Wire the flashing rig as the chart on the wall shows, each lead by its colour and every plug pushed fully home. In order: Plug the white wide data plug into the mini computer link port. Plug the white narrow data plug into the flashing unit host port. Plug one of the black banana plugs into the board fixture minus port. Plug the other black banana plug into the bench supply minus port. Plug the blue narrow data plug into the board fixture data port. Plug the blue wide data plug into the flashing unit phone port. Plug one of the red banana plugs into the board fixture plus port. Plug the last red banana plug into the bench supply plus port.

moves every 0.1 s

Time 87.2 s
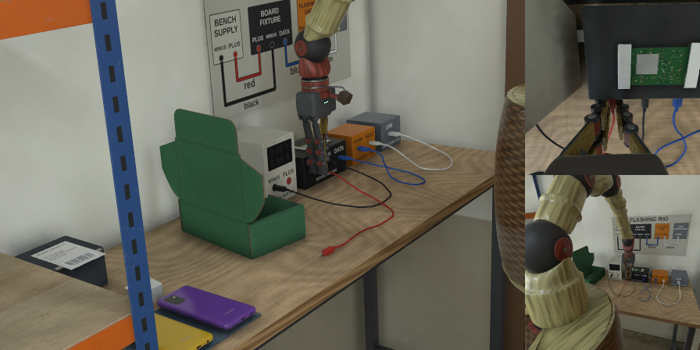C518 R526639699502600499560500580010e573489652

R501497500
R502497499
hold
hold
R502497499500500501514
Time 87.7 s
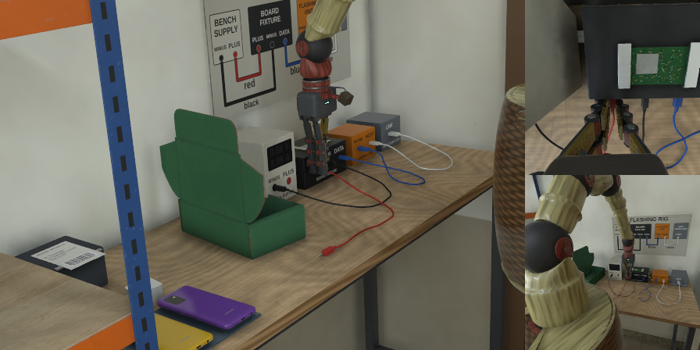C518 R526639699501600500560500580010e574488651

hold
hold
hold
hold
hold
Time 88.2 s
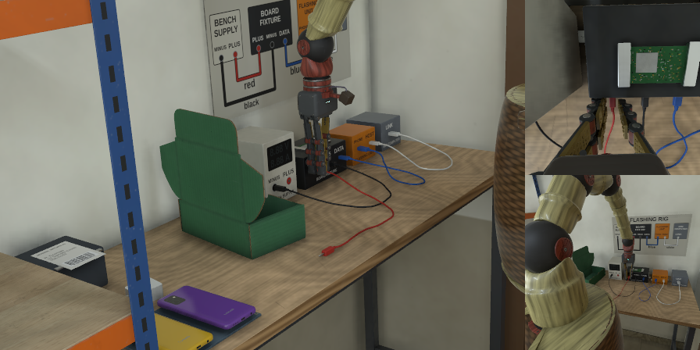C518 R526638699500600500560500580024e574487651

hold
hold
R504494497500498500500
R509487491500493500500
R511483480500488500500
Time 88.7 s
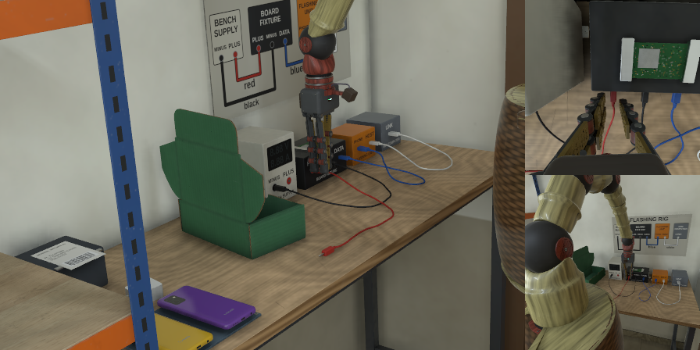C518 R528636696500600500555500583024e575485650

R511483466500483500500
R508488453500479500500
R504494445500476500500
R501499441500475500500
R500501441500475500500
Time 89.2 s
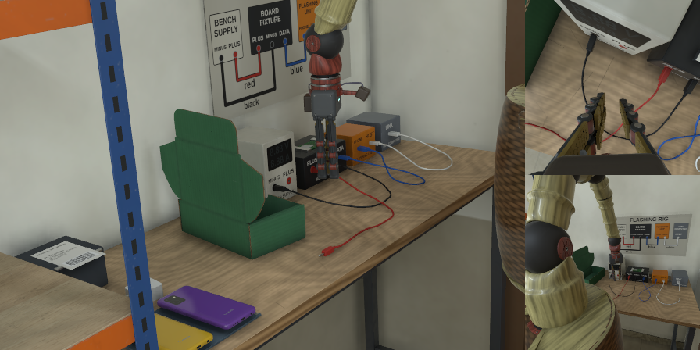C518 R529633670500600501518499598024e574475637

R500501441500475500500
R501501441499474500500
R501501440499474500500
R500501441499475500500
R500501440499475500500
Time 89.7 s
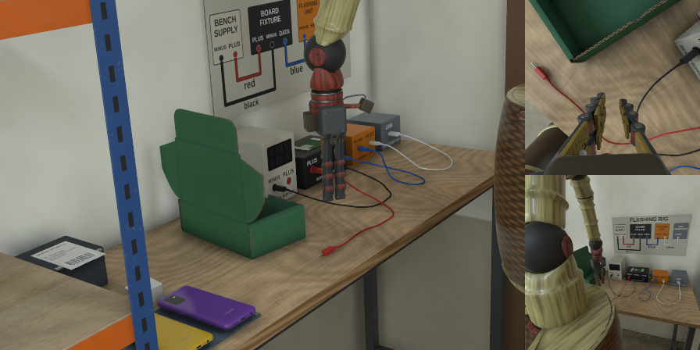C518 R527634640500600501473499596024e570471621

R500501441499474500500
R500501441499474500500
R500502442499475500500
R500506446499477500500
R500511455499480500500
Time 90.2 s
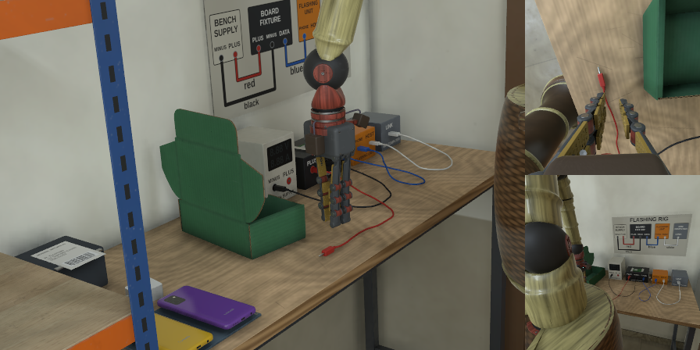C518 R525637610500600501434499575024e565470602

R500515469499484500500
R501516484499488500500
R501512495499493500500
R501505499499497501500
R501500500
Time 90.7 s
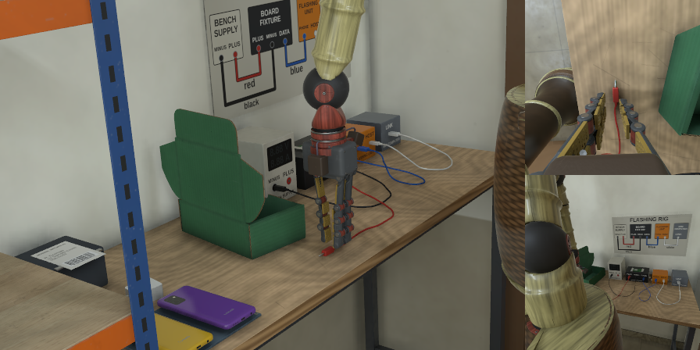C518 R525643604500600500423500564024e561475598

hold
hold
R499498500
R497499501
R496500501
